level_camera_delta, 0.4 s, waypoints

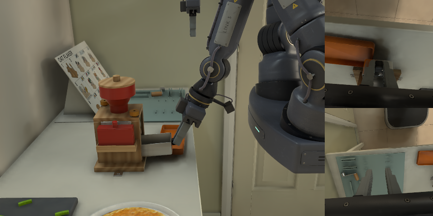R 107 165 1249, 0 100 0, -4 0 -100, 25. L 28 404 849, -45 89 2, -4 0 -100, 15. Base. Camera 1304, -1 34 94, 100 4 0

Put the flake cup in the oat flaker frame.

R500500500500500500500 L461506501501501505494
